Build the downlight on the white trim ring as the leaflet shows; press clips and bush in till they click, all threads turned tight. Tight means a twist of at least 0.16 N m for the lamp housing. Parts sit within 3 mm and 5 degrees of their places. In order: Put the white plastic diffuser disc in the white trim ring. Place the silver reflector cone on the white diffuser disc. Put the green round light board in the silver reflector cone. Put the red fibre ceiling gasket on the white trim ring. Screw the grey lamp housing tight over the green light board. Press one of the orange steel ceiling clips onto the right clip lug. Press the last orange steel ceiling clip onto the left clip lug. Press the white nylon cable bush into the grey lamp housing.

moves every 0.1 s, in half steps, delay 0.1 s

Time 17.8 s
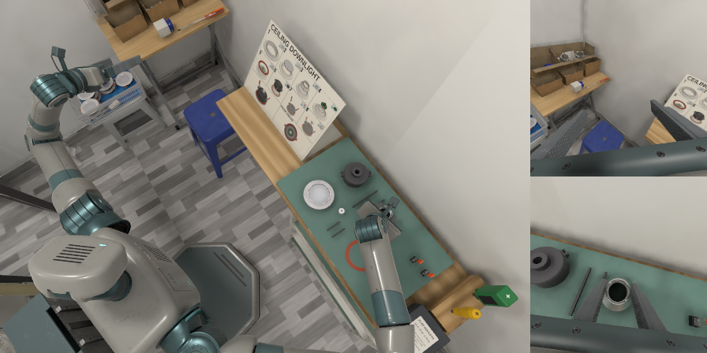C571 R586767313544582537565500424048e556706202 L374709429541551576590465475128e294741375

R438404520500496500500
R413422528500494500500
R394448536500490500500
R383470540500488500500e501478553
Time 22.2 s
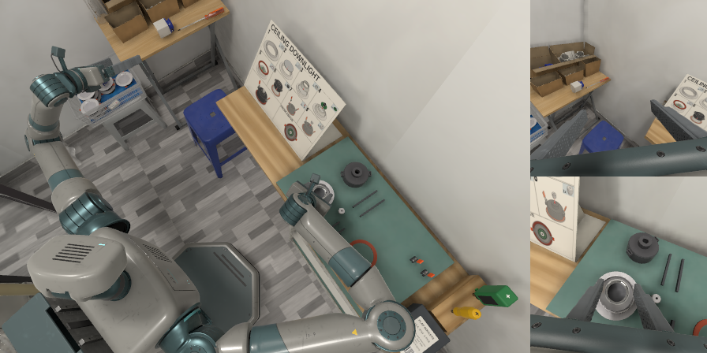C571 R534762329537582544577500436060e556700228 L374709430541551576590465475128e294741375

R556464396500514500500e504482390
R563478380498522502491
R567490378498524502500
R567498376496524503496
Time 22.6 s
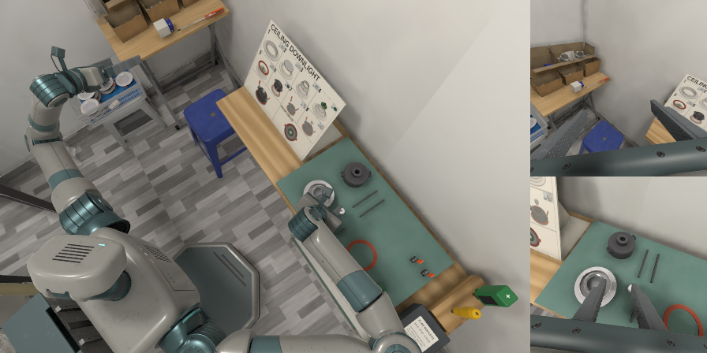C571 R544758311540582540570501428050e556698208 L374709429541551576590465475128e294741375

R567500376498522502500e483512373
R567500376498520502496
R566498374498520500500
R564500374498520500497
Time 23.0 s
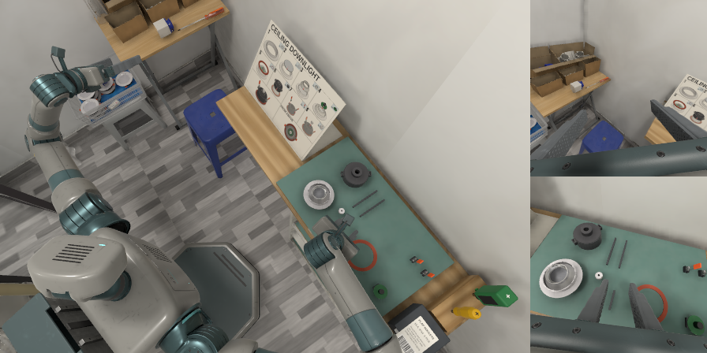C571 R554758292543583535562501421042e552701186 L374709429541551576590465475128e294741375

R565500376498520500500
R565500376498520502500
R567500376496524503500
R565504378496528503500
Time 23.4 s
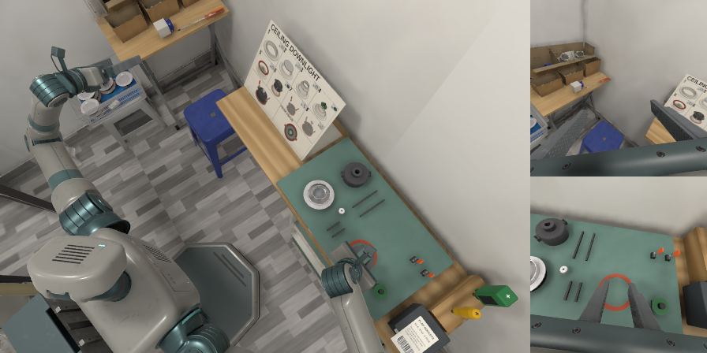C571 R566758271546584529552501415039e545705165 L374709429541551576590465475128e294741375

R558512387498522500500
R551518400498514500500
R537524427
R523526454
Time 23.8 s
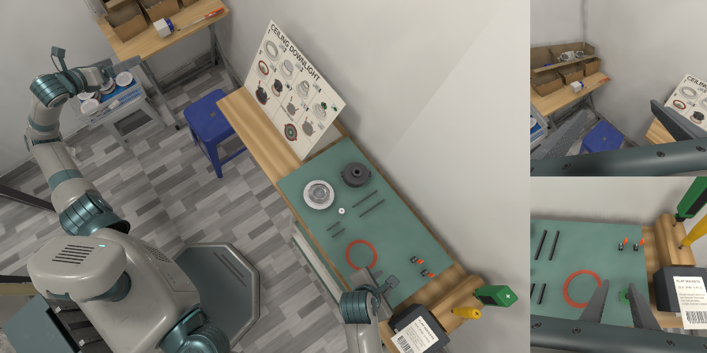C571 R576760253549584522542500409039e536709152 L374709429541551576590465475128e294741375

R511520478
hold
hold
hold
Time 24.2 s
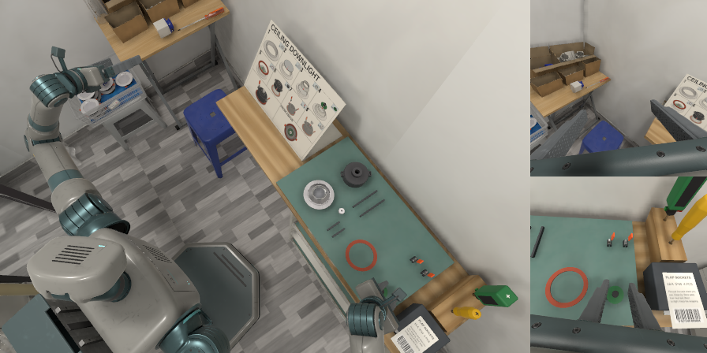C571 R578763249549584522541500409039e535710150 L374709429541551576590465475128e294741375

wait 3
R498498500
hold
hold
R498498498
hold
hold
R498516500
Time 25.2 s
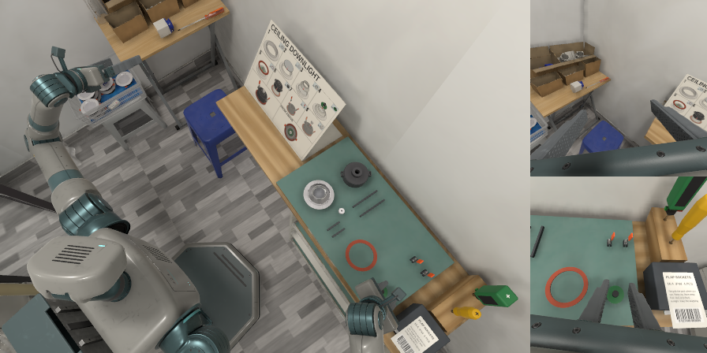C571 R578763249549585522541500409039e535710150 L374709429541551576590465475128e294741375

R498534500
R496548503
R498550502
R498542500
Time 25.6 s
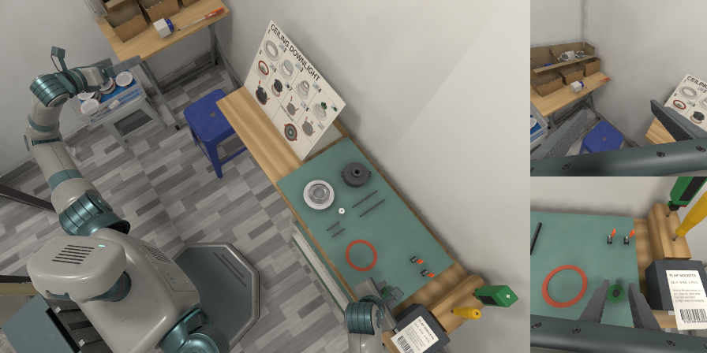C571 R578770249549585522541499409039e535711150 L374709429541551576590465475128e294741375

R498530500
R498516498
hold
hold
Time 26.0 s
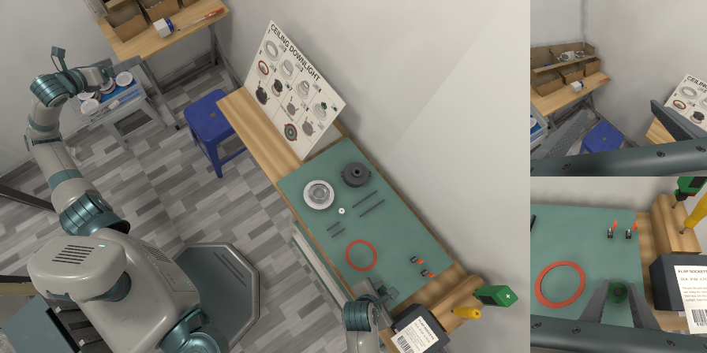C571 R577774250549585522541500409039e535711151 L374709429541551576590465475128e294741375

R500498498500500500473
hold
hold
hold
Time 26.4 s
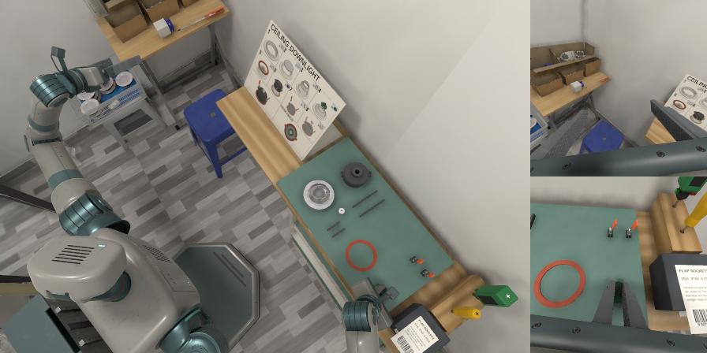C571 R578774249549585522541500409015e535711151 L374709429541551576590465475128e294741375

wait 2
R498478500
R496454503
R492422511
R482402527e517474528
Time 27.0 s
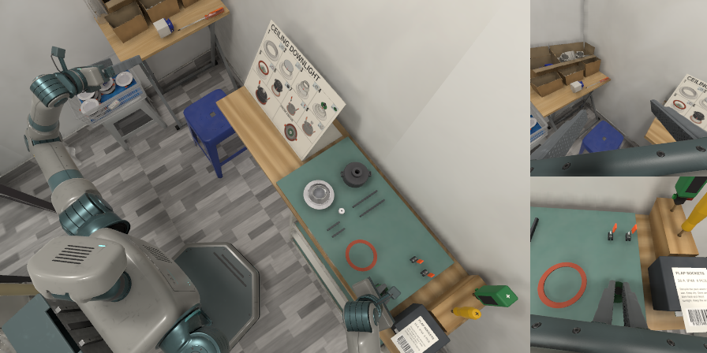C571 R577766251549584522541500409015e536711151 L374709429541551576590465475128e294741375

R470400552500496500500e532464549
R458412576500492500500
R447442596500486500500
R439464609500482500500
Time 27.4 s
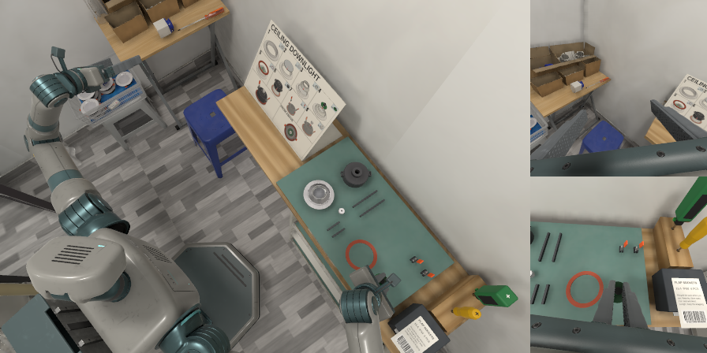C571 R570753264548584525546500411015e542704161 L374709429541551576590466475128e294741375

R436484614500482500500e550464607
R434492616500482500500
R434496616502484500500
R432498617502484500500
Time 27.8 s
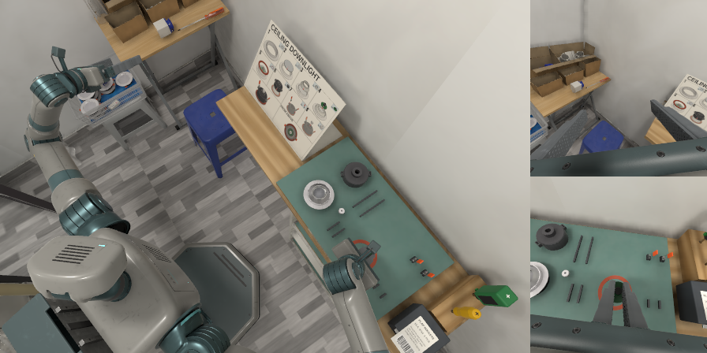C571 R560751282545584528554499416015e550699180 L374709429541551576590466475128e294741375

R434500616502484500500e529474629
R434500616500484500500
R434498616500484502500
R434498616500484502500
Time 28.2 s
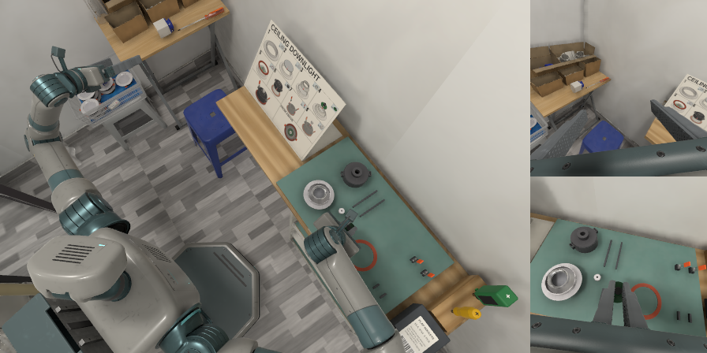C571 R549751302543585532561499421015e555694203 L374709429541551576590465475128e294741375

R434500616502480502500e504490623
R434504614502476500500e499492616
R439510607e494496612
R448518592502490500500e491504605
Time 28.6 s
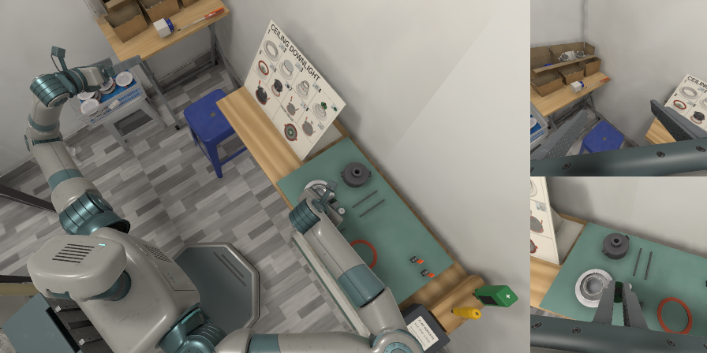C571 R537753324538585537570500429015e555693224 L374709429541551576590465475128e294741375

R462524565e493510578
R478526538
R490518514
R496508503
